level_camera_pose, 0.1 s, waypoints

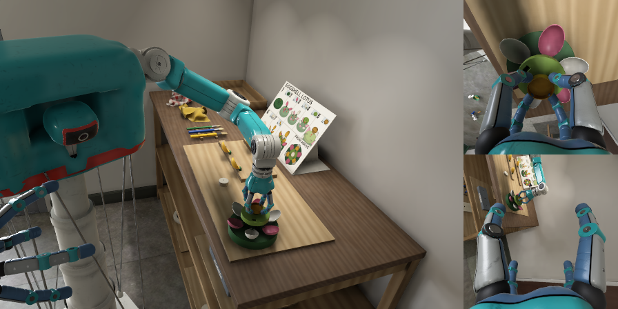R -206 340 322, 63 24 74, 76 -37 -53, 126, tips 0 -73 123, 72 0 123, 0 72 123, -72 0 123. L 127 653 804, -1 100 1, 65 0 76, 38, tips 0 26 123, 26 0 123, 0 -25 122, -25 0 123. Base. Camera 769, 4 51 86, 100 -8 0
R448585331563524574576463447126t500500500i500500500m500500500r500500500 L532663451499600501565500576038t500500500i500500500m500500500r500500500 B500500500

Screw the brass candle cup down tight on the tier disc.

R449585331 L532663451499600500600501496023t500491497i485499494m500513495r516499494
